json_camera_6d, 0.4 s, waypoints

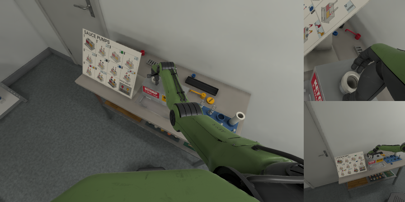R 21 -136 891, -6 51 86, -20 -85 49, 57, tips 15 11 125, 23 83 126, 6 83 126, -10 40 66. Base. Camera 865, 0 -50 -87
{"arm": {"position": [0.021, -0.136, 0.891], "rotation": [-0.978, 0.144, -0.148, -0.199, -0.851, 0.486], "gripper": 0.057, "thumb": [0.015, 0.011, 0.125], "index": [0.023, 0.083, 0.126], "middle": [0.006, 0.083, 0.126], "ring": [-0.010, 0.040, 0.066]}, "base": [0.000, 0.000, 0.000]}

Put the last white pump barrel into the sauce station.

{"arm": {"position": [0.060, -0.136, 0.866], "rotation": [-0.992, 0.052, -0.113, -0.101, -0.861, 0.498], "gripper": 0.057, "thumb": [0.015, 0.011, 0.125], "index": [0.023, 0.083, 0.126], "middle": [0.006, 0.083, 0.126], "ring": [-0.010, 0.040, 0.065]}, "base": [0.000, 0.000, 0.000]}
